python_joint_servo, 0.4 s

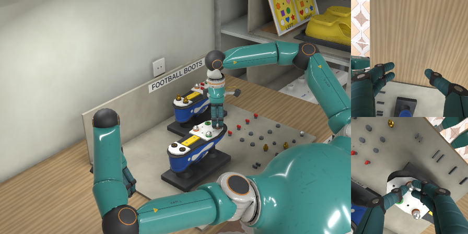R joints 153 44 -99 82 -52 87 97, 500 -4 171, -4 1 -100, -84 54 4, 7, tips 0 -12 145, 12 13 147, -12 11 146. L joints 141 123 -83 114 -68 112 49, 349 457 177, 0 -1 -100, 91 41 0, 62, tips 0 40 145, 12 -39 146, -12 -39 147. Torso joints 334. Base. Camera -741 850 1076, 76 -42 -50, -51 -86 -5
right.servo_j([2.675, 0.765, -1.731, 1.436, -0.910, 1.524, 1.698])
right.gripper.move(0.007)
right.move_thumb(0.000, -0.012, 0.145)
right.move_index(0.012, 0.013, 0.147)
right.move_middle(-0.012, 0.011, 0.146)
left.servo_j([2.466, 2.138, -1.449, 1.985, -1.183, 1.953, 0.855])
left.gripper.move(0.062)
left.move_thumb(0.000, 0.040, 0.145)
left.move_index(0.012, -0.039, 0.146)
left.move_middle(-0.012, -0.039, 0.147)
torso.move(0.334)
base.move(0.000, 0.000, 0.000)

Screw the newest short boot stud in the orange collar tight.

right.servo_j([2.670, 0.763, -1.721, 1.435, -0.913, 1.523, 1.664])
right.gripper.move(0.005)
right.move_thumb(0.000, -0.013, 0.145)
right.move_index(0.012, 0.014, 0.147)
right.move_middle(-0.012, 0.012, 0.146)
left.servo_j([2.466, 2.139, -1.450, 1.983, -1.184, 1.952, 0.852])
left.gripper.move(0.063)
left.move_thumb(0.000, 0.041, 0.145)
